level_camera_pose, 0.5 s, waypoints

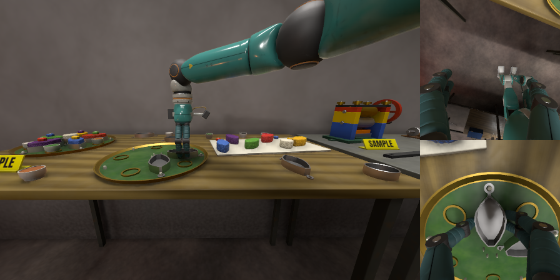R -84 139 442, -1 100 0, 9 0 -100, 49, tips 0 -33 145, 12 33 146, -12 33 146. L -339 11 73, -1 100 0, 96 1 26, 126, tips 0 75 145, 12 -74 147, -12 -74 147. Base. Camera 166, 0 23 97, 100 0 0
R479535361499600500509500400049t500500500i500500500m500500500 L415503268499600500596501526126t500500500i500500500m500500500 B500500500

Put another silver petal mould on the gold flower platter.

R479533361499600500509500400068t500487500i500512500m500512500 L415503268500600500596500526126
